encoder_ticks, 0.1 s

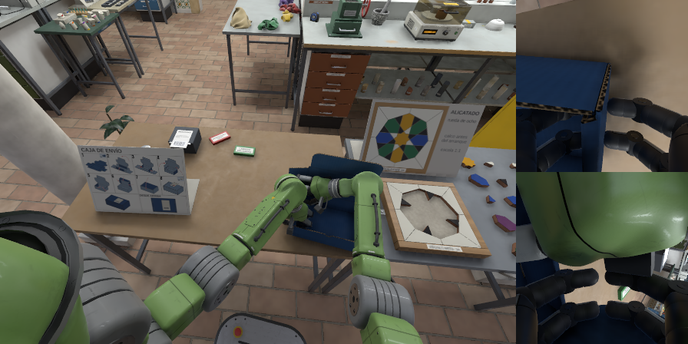R joints 1 -2 49 46 80 -99 -56, 576 -13 114, 18 76 -63, 3 63 77, 5, tips 18 -10 130, 18 11 130, -18 10 130, -18 -11 130. L joints -26 -9 59 40 34 -95 -38, 505 -39 24, 13 -18 -97, 5 98 -17, 7, tips 18 11 127, 18 -12 128, -18 -13 128, -18 9 128. Torso joints 762. Base. Camera 107 16 802, 60 14 -79, 22 -97 0
2055,2026,2604,2575,2961,924,1413,5,18,-10,130,18,11,130,-18,10,130,-18,-11,130,1751,1951,2720,2505,2440,971,1613,7,18,11,127,18,-12,128,-18,-13,128,-18,9,128,762,0,0,2048

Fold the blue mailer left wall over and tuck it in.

2068,2052,2575,2548,3008,922,1378,5,18,-10,131,18,11,131,-18,11,131,-18,-11,130,1751,1950,2720,2505,2440,971,1613,6,18,11,127,18,-10,127,-18,-11,127,-18,4,125,762,0,0,2048
